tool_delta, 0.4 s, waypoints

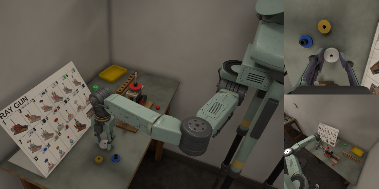R -120 772 658, 1 100 0, -93 1 38, 46. Base. Camera 1571, 4 61 79, 100 -6 0

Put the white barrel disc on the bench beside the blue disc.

R500500509500500500512 B500500500
